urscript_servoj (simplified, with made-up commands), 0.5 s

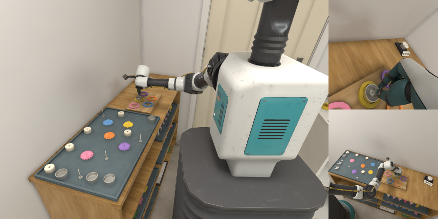R joints 7 57 70 18 -66 68, 375 -734 76, -1 -9 -100, 26 -96 9, 0, tips 15 39 124, 16 54 126, 6 44 73, -10 40 64, -21 39 58. Torso joints 358. Base. Camera 234 415 650, -3 -85 -52, -100 1 4
servoj([0.1180, 0.9970, 1.2283, 0.3065, -1.1566, 1.1930])
rq_move(255)
set_thumb([0.015, 0.039, 0.124])
set_index([0.016, 0.054, 0.126])
set_middle([0.006, 0.044, 0.073])
set_ring([-0.010, 0.040, 0.064])
set_little([-0.021, 0.039, 0.058])
set_torso([0.358])
set_base([0.000, 0.000, 0.0000])

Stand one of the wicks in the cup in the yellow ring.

servoj([0.1250, 0.9788, 1.2087, 0.2890, -1.1408, 1.1891])
set_thumb([0.015, 0.038, 0.124])
set_index([0.016, 0.055, 0.126])
set_ring([-0.010, 0.040, 0.065])
set_little([-0.021, 0.039, 0.059])
set_base([0.000, 0.000, 0.0001])
